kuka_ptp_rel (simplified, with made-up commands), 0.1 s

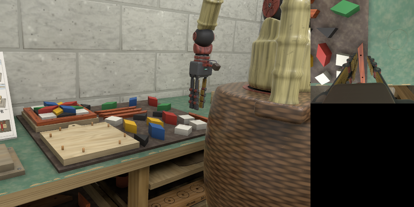R joints 33 15 41 99 2 23 -26, 452 -262 932, 0 0 -100, -15 -99 0, 34. Torso joints 343. Base. Camera -138 673 1186, 65 -73 -23, -74 -67 5

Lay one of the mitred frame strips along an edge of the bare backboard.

PTP_REL {A1 0.36, A2 -0.77, A3 0.35, A4 0.98, A5 0.05, A6 -0.56, A7 -0.41}
